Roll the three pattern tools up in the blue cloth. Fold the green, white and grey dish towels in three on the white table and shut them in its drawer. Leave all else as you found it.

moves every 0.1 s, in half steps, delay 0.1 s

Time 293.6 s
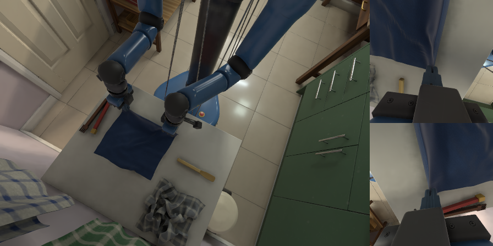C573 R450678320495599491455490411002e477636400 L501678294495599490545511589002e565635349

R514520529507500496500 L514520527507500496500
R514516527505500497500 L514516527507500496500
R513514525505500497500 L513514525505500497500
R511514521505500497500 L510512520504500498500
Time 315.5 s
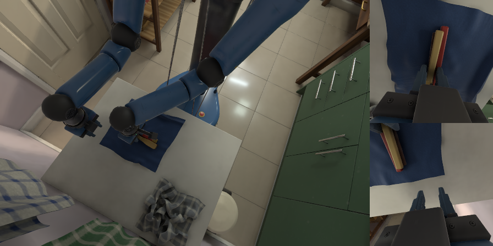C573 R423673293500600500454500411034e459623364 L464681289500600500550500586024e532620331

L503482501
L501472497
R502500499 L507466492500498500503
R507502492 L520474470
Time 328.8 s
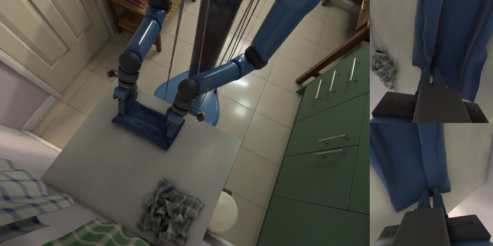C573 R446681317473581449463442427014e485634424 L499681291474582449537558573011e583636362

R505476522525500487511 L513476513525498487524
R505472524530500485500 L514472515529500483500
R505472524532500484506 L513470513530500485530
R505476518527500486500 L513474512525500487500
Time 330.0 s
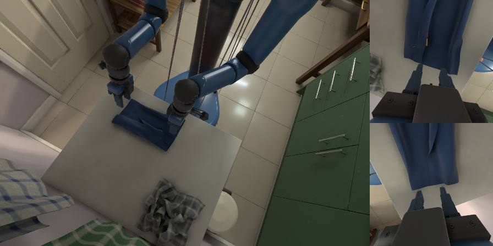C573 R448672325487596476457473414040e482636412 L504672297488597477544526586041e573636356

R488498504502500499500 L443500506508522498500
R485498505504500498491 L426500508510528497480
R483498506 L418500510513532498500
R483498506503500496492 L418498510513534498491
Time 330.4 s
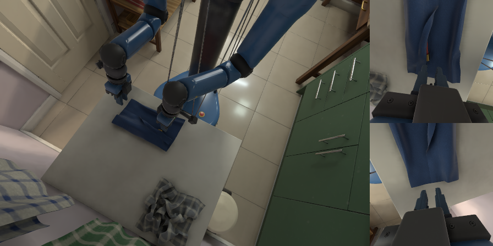C573 R446672326488597478456475413018e481636410 L492673298487598485557520579018e564635350

R483496506 L420498509513532498500
R485496505504500498490 L421500508513532498491
R485498505 L422500510513532498500
R485498505502500499500 L428502509513530498500
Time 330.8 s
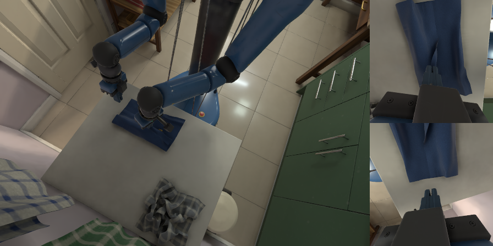C573 R442672327490598480456478413000e481636408 L473673300486599498576512564000e549630341

R490498503502500499500 L452510506506522499500
L477520503503512501500
L492524502501506502500
R501498502 L498522501498506501500
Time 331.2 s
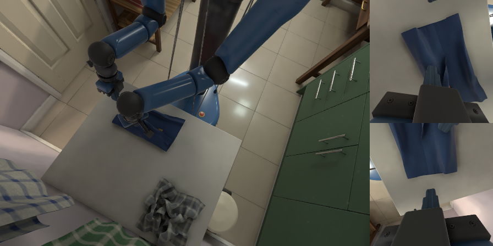C573 R439672328491598482456480413000e480636407 L462676302488599506586507550000e539625337

L498518501
R500500500 L499518503500502500500
L500512500
hold
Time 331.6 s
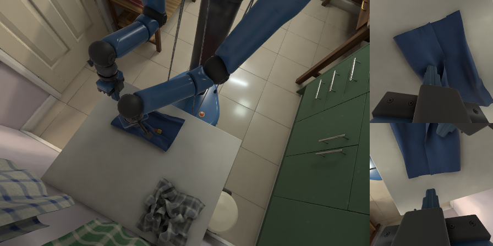C573 R440671328491598481456479413000e480636407 L462680302488599506588508548000e538625337

hold
hold
hold
L506504499
L513504498
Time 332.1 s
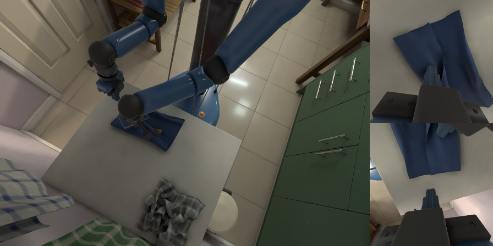C573 R440671328491598481456479413000e480636407 L461680302488599506588508547000e539625337

L521504498
L527502500
L527500500
L528500497
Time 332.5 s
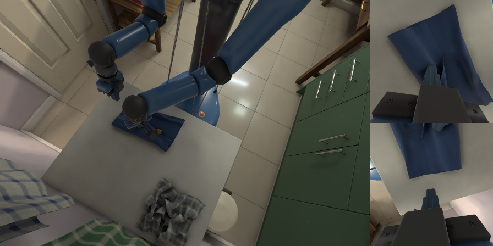C573 R440672328491598481456479413000e480636407 L465680302488599506588508547000e542627338

L526500494499500498500
L525500492
L524498490499500498500
L524498490498500496500
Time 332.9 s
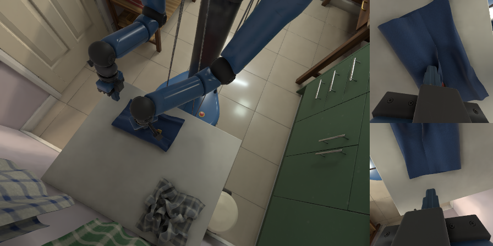C573 R440671328491598481456479413000e480636407 L471680301488599506588508547000e546629339

L524498490
L524498490499500498500
L524498490499500498500
L526498489498500496500
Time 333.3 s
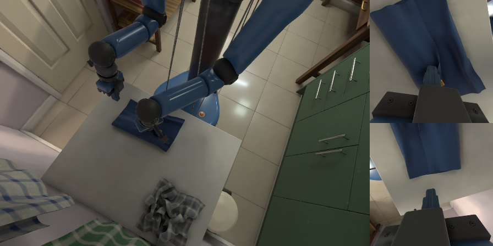C573 R440671328491598481456479413000e480636407 L477680298490599505588506547000e549630339

L526498489
L524496490498500496500
L524496490
L524498490498500496500
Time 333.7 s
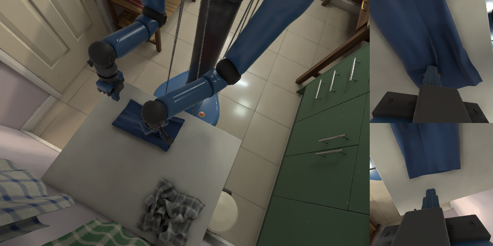C573 R440671328491598481456479413000e480636407 L482680296492600504588505547000e551631340

L524500490
L524500490498500496500
L526500489
L526502489498500496500
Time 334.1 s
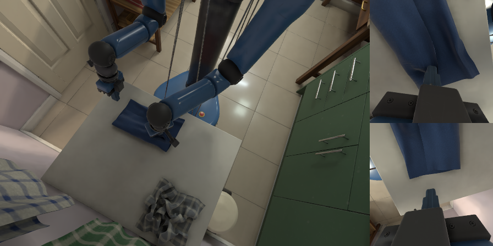C573 R440671328491598481456479413000e480636407 L487679294494600503588504547000e554631340

L525504492
L524504495498498496500
L524508495498496496500
L525510496498492496500
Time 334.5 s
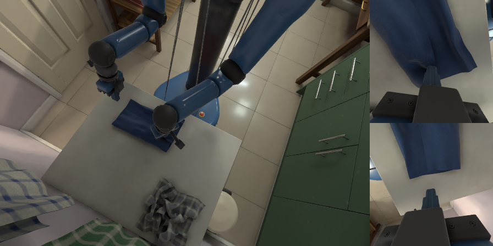C573 R440671328491598481456479413000e480636407 L493680292497600501588502548000e556632341

L523512497498490496500
L522512500498490496500
L521512507499488498500
L520508512499484498500
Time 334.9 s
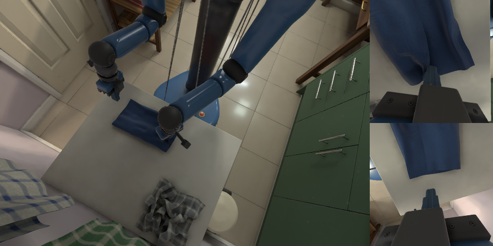C573 R440671328491598481456479413000e480636407 L499683291499600500584500554000e559633343

L517504516499482498500
L514500520500480500500
L513494521504476503500
L507484519504474504500
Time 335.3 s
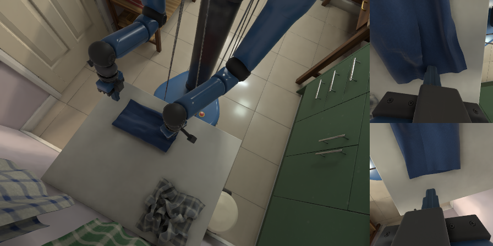C573 R440671328491598481456479413000e480636407 L502684294500600500576500565000e563634346

L499472516505470506500
L496466513506468508500
L496468509505474506500
L496478506503482505500
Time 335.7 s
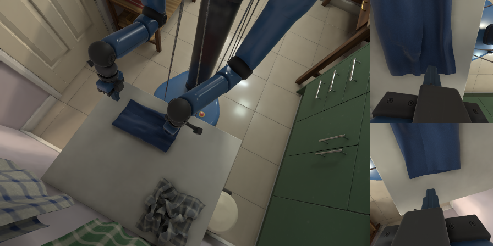C573 R440671328491598481456479413000e480636407 L503678298495600503560501580000e565635348

L497488504
L500496500500498500500
hold
hold
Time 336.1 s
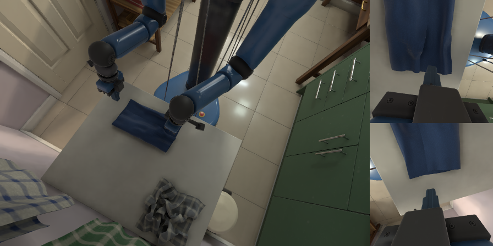C573 R440671328491598481456479413000e480636407 L502675299492600504553501585000e565635348

R511502495503500496500 L492502502501498502500
R521506487504500494500 L482502505
R532510479505498488500 L473504509504496503500
R541512475507498483500 L467506510504494504500
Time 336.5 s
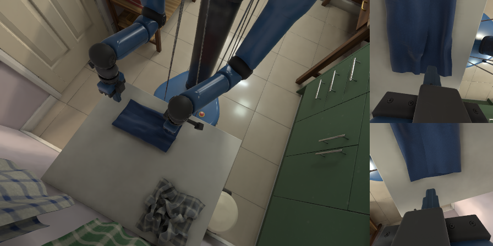C573 R442672326493598483456482412000e479636406 L500675299491600504552501585000e564635348

R546512472507498483500 L462504510503492505500
R546512472507498483500 L462504510503492505500
R546512472505498484500 L465504511504494504500
R545512473506498486500 L465506511504494504500
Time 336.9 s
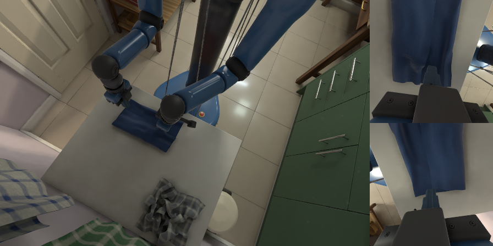C573 R452675320506599488455492411000e477636399 L492677301488599506547500588000e561634346

R534516478505498488500 L472510507503494505500
R522522487503500492500 L482516505
R512524492502500495500 L490520503
R503522496 L496522500
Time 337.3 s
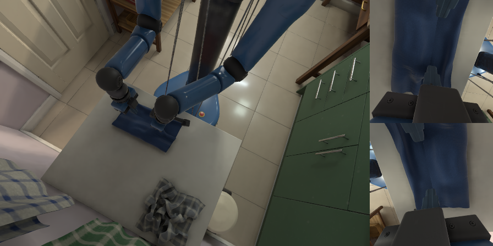C573 R459679316515599492456499410000e476635395 L486679303485599508544500590000e559634345

R499518498 L497518499
R500514500 L500512500
L500506500
hold
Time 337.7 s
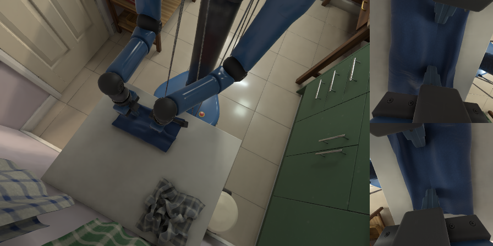C573 R460683315516599493456500410000e476635395 L486683303485599508544500590000e559634345

R500500500
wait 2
R498498496 L498498496
R496498493 L495498491
R494500488 L494500488
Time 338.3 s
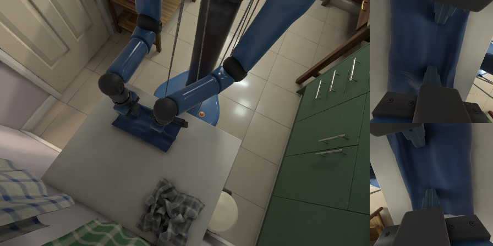C573 R460683315516599493456500410000e476635394 L485683303485599508544500590000e559633345

R491500482 L492500484
R491498482 L490498480
R491498482 L490498480
R491500482498502501500 L491498482
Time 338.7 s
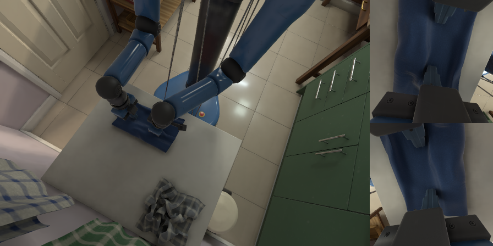C573 R458683311516599493456500410000e474634391 L484683299485599508544500590000e556633343

R491500482 L491500482500502500500
R491498482 L491500482
R491498482 L491498482
R491500482 L491498482
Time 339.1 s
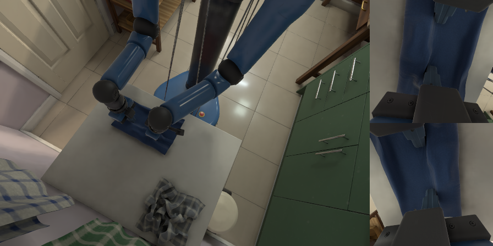C573 R456683308515599492455500411000e473634387 L482683296485599508545499589000e553631340

R492500484 L492500484
R493498486 L493498486
R495500491 L495500489
R497500495500502500500
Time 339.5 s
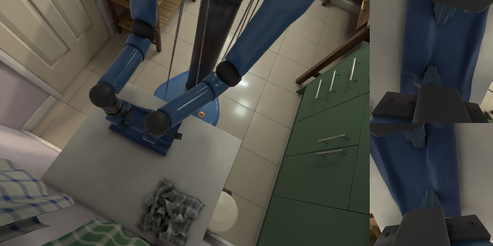C573 R454683304515599492455500411000e472633383 L480683292485599508545499589000e551630337

hold
hold
hold
R499500498 L498498496
R497500495 L496500493
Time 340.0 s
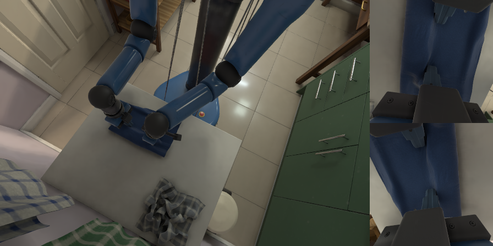C573 R454683303515599492454500411000e471632383 L479683291485599508545500589000e550630337

R495498489 L494500488
R493498486 L494500483499502503500
R493500486 L494500483
R493500486 L492500484500500500500
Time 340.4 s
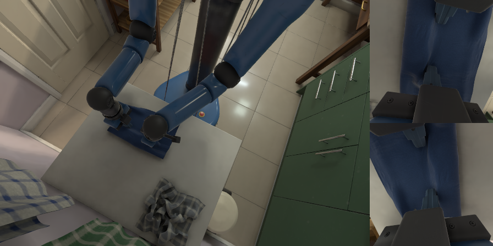C573 R453683301515599492454500411000e470632381 L478683289485598508545500589000e549629335

R493498486500498500500 L490498485
R493498486 L492498484
R493500486 L492498484
R493500486 L492500484
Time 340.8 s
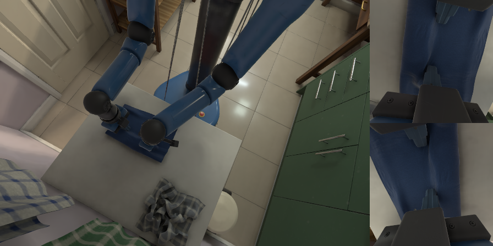C573 R451683298515598492455500411000e469631377 L476683285484598508545500589000e546627332

R495500489 L494500488
R496498493 L495500491
L497498495
hold
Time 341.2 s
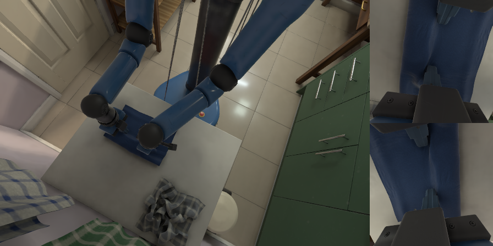C573 R450683295515598492455500411000e468630375 L475683282484598508545500589000e544626330

R500500500
hold
hold
hold
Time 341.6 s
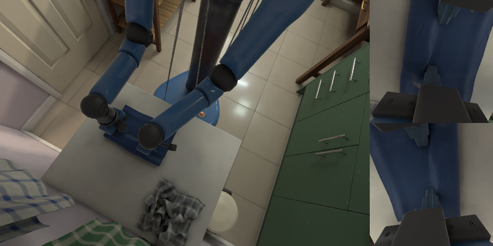C573 R450683295515598492455500411000e468629375 L475683282484598508545500589000e544626330

R499494503 L503496501
R500490504 L504490503499500498500
R501484506501500502500 L503484505498500496500
R501480506502502504510 L504480507498500496510
R501478515504502504507 L514480511497500495507
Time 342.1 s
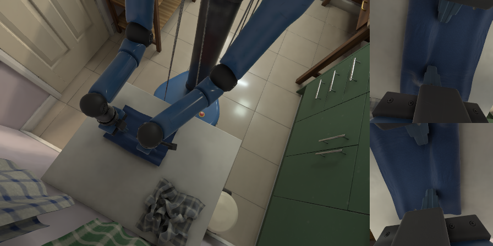C573 R450681296515599492455500411000e468630375 L475681282485599507545500589000e544626330

R500480527504500504516 L527482518496500493516
R498486546505500509500 L548486529495500491500
R498494564505500511528 L568492542495502489524
R498496571505500511500 L575496547495502489500
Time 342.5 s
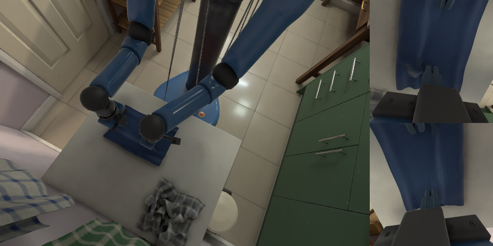C573 R449677300511599495454500411001e470631379 L480678285489599505545500589004e548629334

R497496569505500511514 L573498544495500489520
R498504557505500509500 L563506536495500491500
R498514546504500507500 L550514528496500493500
R500520527 L529518517
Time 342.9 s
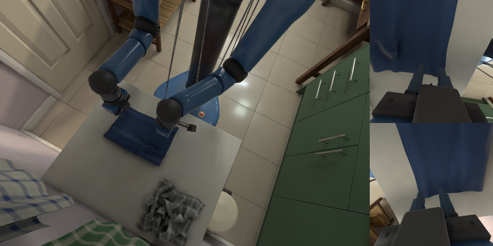C573 R449677316502600499454500411035e474634391 L497677296498600500546501589035e560634345

R501518511 L510518506501500497500
R499510503
L500502500
L500500500
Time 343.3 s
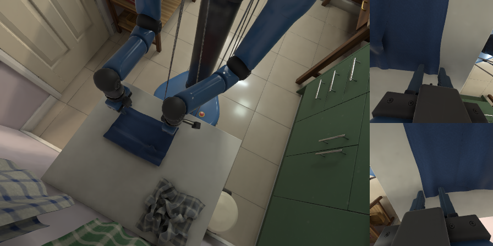C573 R449680320501600499454500411035e475635395 L501681298500600500546500589035e563634347

hold
R502500499 L500500500
R501508497503498501500 L498508501
R500516496 L498514501
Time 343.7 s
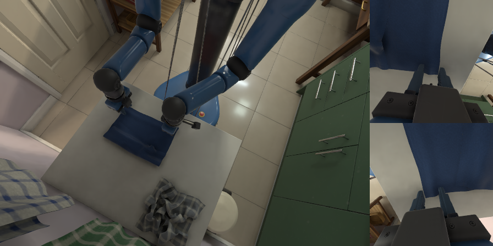C573 R449680320501600499454500411035e475635395 L501681298500600500546500589035e563634347

R500518496 L498518501500498500500
R500516496 L498516501
R501510497 L500510500
hold
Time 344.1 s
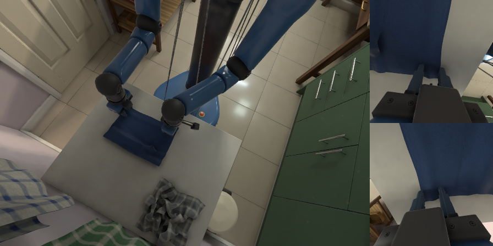C573 R449684319500600501455501411035e475635394 L501684298500600500545500589035e563634347

R500500500
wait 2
R500502500 L500502500
R500504500 L500504500
R500506500 L500504500
